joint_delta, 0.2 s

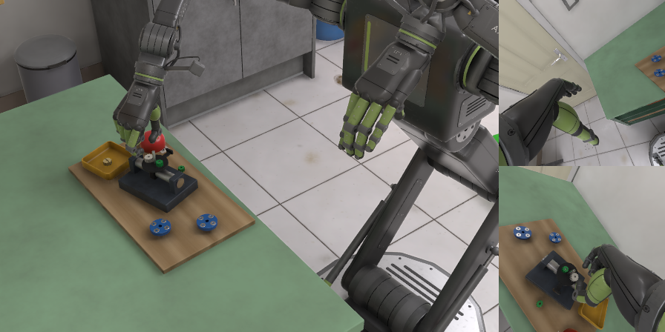R joints 112 68 -120 108 -99 43 -158, 503 -298 931, 1 0 -100, 93 37 1, 15, tips 17 26 106, 17 68 108, 6 43 74, -10 41 64, -22 39 59. L joints 125 54 -76 121 95 -101 68, 378 189 1184, 0 0 -100, -100 0 0, 96, tips 15 12 123, 21 -106 124, 4 -106 125, -13 -107 122, -28 -104 102. Torso joints 381. Base. Camera 1082 761 1847, -48 -60 -63, -76 65 -3

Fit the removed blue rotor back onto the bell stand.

R504500504499508507495500t500500501i500500500m500500500r500500501l501500500 B500500500
